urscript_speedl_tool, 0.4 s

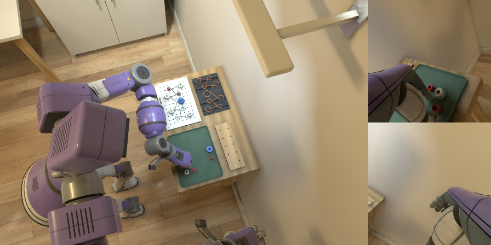R 157 896 -39, 0 100 0, 96 0 27, 96, tips 15 -12 123, 21 106 124, 4 106 125, -13 107 122. L -8 1260 238, 0 100 0, -97 0 23, 13, tips 15 -27 125, 15 -67 125, 6 -43 74, -10 -40 66. Base. Camera 1298, 0 94 33, 100 0 0

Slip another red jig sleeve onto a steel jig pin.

speedl(in_tool([0.000, 0.000, 0.000, 0.00, 0.00, 0.00]), a=5) # right
rq_move(0) # right
set_thumb([0.000, 0.000, 0.000]) # right
set_index([0.000, 0.000, 0.000]) # right
set_middle([0.000, 0.000, 0.000]) # right
set_ring([0.000, 0.000, 0.000]) # right
speedl(in_tool([0.001, 0.000, 0.040, 0.00, 0.00, 0.00]), a=5) # left
rq_move(250) # left
set_thumb([0.000, -0.020, 0.000]) # left
set_index([0.003, 0.020, 0.000]) # left
set_middle([0.000, 0.000, 0.000]) # left
set_ring([0.000, 0.000, 0.000]) # left
set_base([0.000, 0.000, 0.000])
